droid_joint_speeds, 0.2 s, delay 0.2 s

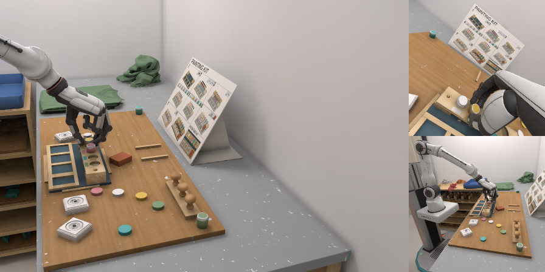R joints -20 -2 126 -17 23 10, 550 184 880, 0 1 -100, 97 23 0, 23, tips 21 41 176, 34 85 178, 9 86 178, -14 61 80, -31 59 73. Torso joints 391. Base. Camera 733 -1030 1416, 14 91 -40, 99 -14 4

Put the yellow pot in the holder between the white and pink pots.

[0.00, 0.00, 0.00, 0.00, 0.00, 0.00, 0.79, -0.001, -0.009, 0.002, 0.001, 0.015, 0.001, 0.000, 0.016, 0.001, 0.000, 0.000, 0.000, 0.000, 0.000, 0.000, 0.000, 0.000, 0.000, 0.00]
